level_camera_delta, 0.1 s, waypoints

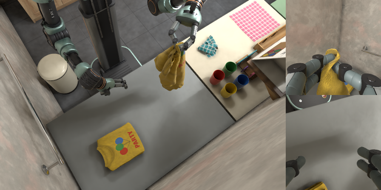R -127 1033 392, 38 91 15, 86 -40 30, 86, tips 0 -56 146, 12 48 147, -12 48 147. L 130 646 409, -35 20 -91, -93 0 36, 0, tips 0 4 143, 12 -5 145, -12 -9 146. Base. Camera 1197, 1 94 33, 100 -1 0

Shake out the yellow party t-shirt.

R526503523513516485485t500511500i500495500m500495500 L500500500501500500500t500480488i500518490m500520490 B499500500
